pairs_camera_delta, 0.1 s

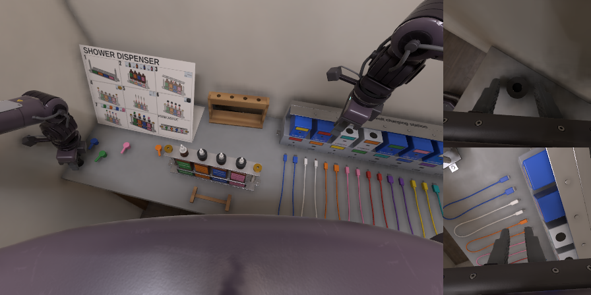R 328 -56 549, 0 48 88, 54 -74 41, 22. L -542 49 723, -35 52 78, -22 -85 48, 50. Base. Camera 681, 0 -48 -88

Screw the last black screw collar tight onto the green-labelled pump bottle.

R: position x=+0 y=+0 z=+0 | L: position x=+1 y=+1 z=+3 rotation rx=+0.2 ry=+0.0 rz=+0.1 | base forward=+0 left=+0 turn_left=+0.0
